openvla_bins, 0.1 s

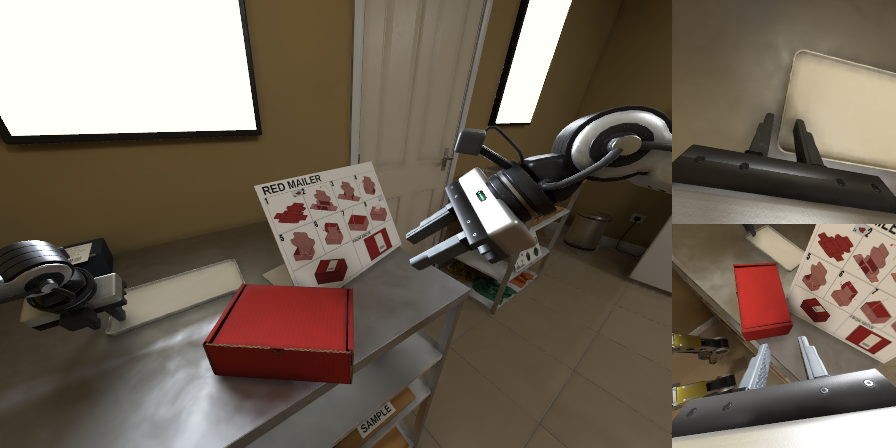R 122 36 332, -62 53 58, 11 -67 73, 40. L -470 195 461, -25 64 73, 84 -23 49, 28. Base. Camera 1259, 0 -90 -43

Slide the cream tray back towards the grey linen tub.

128 128 128 128 128 128 92 128 128 128 128 128 128 66 128 128 128
